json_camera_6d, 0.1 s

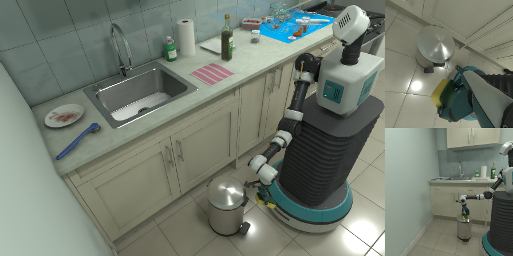R 369 367 1288, 29 91 29, -16 -25 95, 83, tips 19 14 125, 27 145 96, 4 78 126, -12 76 122, -28 99 105. Camera 1709, -8 -75 -66
{"arm": {"position": [0.369, 0.367, 1.288], "rotation": [-0.944, 0.323, -0.070, -0.158, -0.255, 0.954], "gripper": 0.083, "thumb": [0.019, 0.014, 0.125], "index": [0.027, 0.145, 0.096], "middle": [0.004, 0.078, 0.126], "ring": [-0.012, 0.076, 0.122], "little": [-0.028, 0.099, 0.105]}}

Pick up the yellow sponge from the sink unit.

{"arm": {"position": [0.371, 0.383, 1.302], "rotation": [-0.944, 0.322, -0.071, -0.158, -0.255, 0.954], "gripper": 0.067, "thumb": [0.018, 0.018, 0.124], "index": [0.027, 0.146, 0.095], "middle": [0.004, 0.075, 0.125], "ring": [-0.012, 0.075, 0.122], "little": [-0.028, 0.099, 0.106]}}
